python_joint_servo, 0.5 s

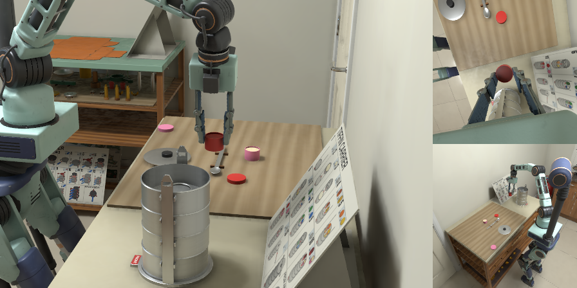R joints 37 36 20 75 0 76 -112, 550 -178 1079, -1 21 -98, 100 3 0, 42. Torso joints 387. Base. Camera 748 -1457 1552, -14 92 -36, 99 16 2
arm.servo_j([0.646, 0.630, 0.351, 1.305, -0.008, 1.321, -1.946])
arm.gripper.move(0.042)
torso.move(0.387)
base.move(0.000, 0.000, 0.000)

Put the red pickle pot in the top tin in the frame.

arm.servo_j([0.759, 0.665, 0.327, 1.033, -0.015, 1.580, -2.077])
arm.gripper.move(0.038)
